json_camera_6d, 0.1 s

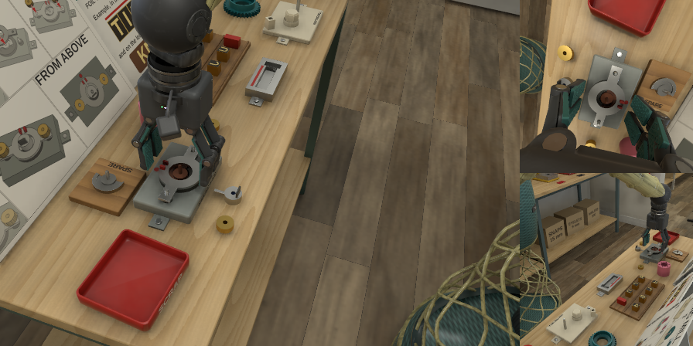R -115 -18 708, -8 68 73, -95 -26 14, 76. Camera 567, 8 -68 -73
{"arm": {"position": [-0.115, -0.018, 0.708], "rotation": [-0.288, 0.681, -0.673, -0.954, -0.263, 0.143], "gripper": 0.076}}

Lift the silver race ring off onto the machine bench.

{"arm": {"position": [-0.116, -0.013, 0.714], "rotation": [-0.288, 0.681, -0.673, -0.954, -0.263, 0.142], "gripper": 0.076}}
